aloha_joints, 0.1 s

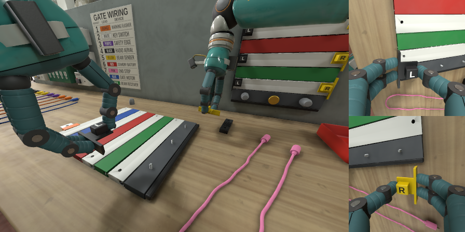R joints 87 38 -61 68 -83 97 -100, 523 -91 938, -23 16 -96, 81 -51 -28, 24, tips 0 -20 145, 12 21 146, -12 21 146. L joints 78 61 -57 138 -103 89 60, 356 115 964, 23 -14 -96, 81 -52 27, 24, tips 0 21 145, 12 -20 146, -12 -20 147. Torso joints 471. Base. Head 0 24. Camera 200 1 1056, 91 0 -41, 0 -100 0
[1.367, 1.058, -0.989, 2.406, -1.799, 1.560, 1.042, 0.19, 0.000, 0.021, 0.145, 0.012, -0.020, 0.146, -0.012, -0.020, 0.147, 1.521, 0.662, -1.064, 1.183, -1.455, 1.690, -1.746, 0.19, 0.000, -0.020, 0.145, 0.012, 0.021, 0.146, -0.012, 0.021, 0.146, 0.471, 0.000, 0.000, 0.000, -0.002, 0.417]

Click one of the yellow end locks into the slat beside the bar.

[1.369, 1.054, -0.990, 2.403, -1.799, 1.562, 1.042, 0.08, 0.000, 0.007, 0.140, 0.012, -0.008, 0.143, -0.012, -0.009, 0.143, 1.519, 0.664, -1.063, 1.183, -1.455, 1.688, -1.748, 0.08, 0.000, -0.007, 0.140, 0.012, 0.010, 0.143, -0.012, 0.009, 0.142, 0.471, -0.001, 0.008, 0.050, -0.005, 0.417]
